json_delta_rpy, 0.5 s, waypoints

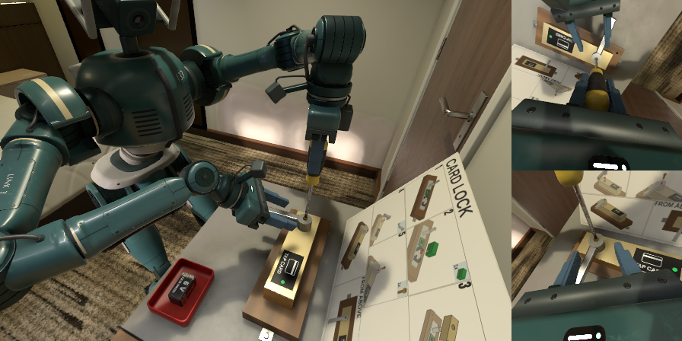R 498 -8 118, 60 59 -55, 70 -72 -1, 58. L 529 25 250, 0 -1 -100, -38 92 -1, 29. Base. Camera 673 -367 524, -47 65 -59, 81 59 1

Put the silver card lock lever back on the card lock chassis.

{"right": {"position": {"x": 0.5, "y": 0.0, "z": -0.4}}, "left": {"position": {"x": 1.1, "y": 3.2, "z": -5.1}, "rotation": {"roll": 0.1, "pitch": -0.4, "yaw": -54.0}, "grip": 0.00}, "base": {"forward": -0.4, "left": 0.0, "turn_left": 0.0}}
